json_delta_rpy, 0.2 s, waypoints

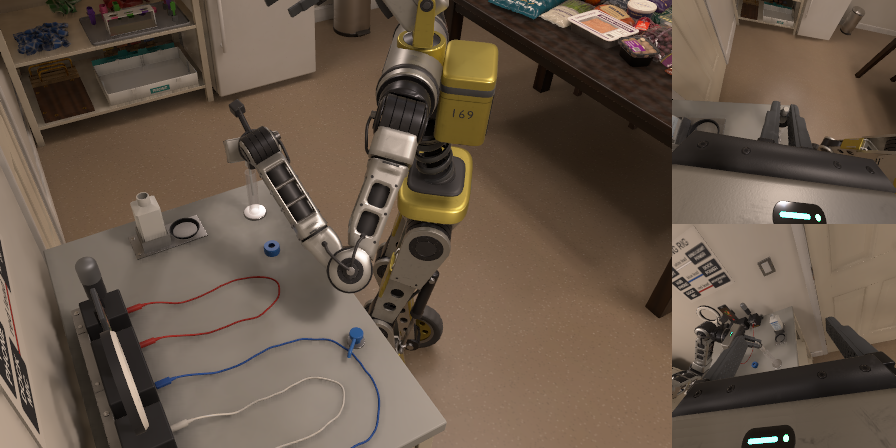R 375 -104 405, 65 70 -30, 69 -71 -16, 110. L 389 172 197, 41 -71 -58, -86 -51 1, 12. Base. Camera -39 1227 1016, 15 -71 -68, -98 -21 0

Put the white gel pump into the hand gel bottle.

{"left": {"position": {"x": 0.2, "y": -0.1, "z": 76.0}, "rotation": {"roll": -0.3, "pitch": -0.5, "yaw": 0.0}, "grip": 0.00}, "base": {"forward": -0.2, "left": 0.0, "turn_left": 0.0}}
